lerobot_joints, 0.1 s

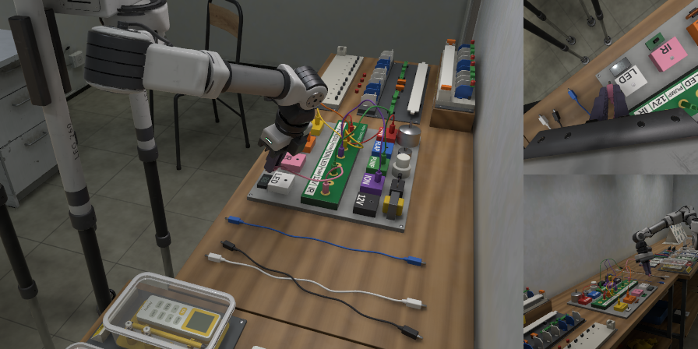R joints 70 108 -102 127 -60 75 -107, 546 -23 96, -34 16 -93, 44 90 0, 11. Torso joints 641. Base. Camera 799 -908 677, -25 80 -55, 95 30 0
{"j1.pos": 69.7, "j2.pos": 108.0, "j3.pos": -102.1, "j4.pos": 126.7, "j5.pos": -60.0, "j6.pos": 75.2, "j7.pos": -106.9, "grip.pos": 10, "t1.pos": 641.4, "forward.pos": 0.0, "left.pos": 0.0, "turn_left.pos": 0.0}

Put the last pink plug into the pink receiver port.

{"j1.pos": 67.1, "j2.pos": 108.5, "j3.pos": -98.1, "j4.pos": 135.7, "j5.pos": -73.8, "j6.pos": 70.4, "j7.pos": -87.8, "grip.pos": 0, "t1.pos": 641.5, "forward.pos": 0.0, "left.pos": 0.0, "turn_left.pos": 0.0}
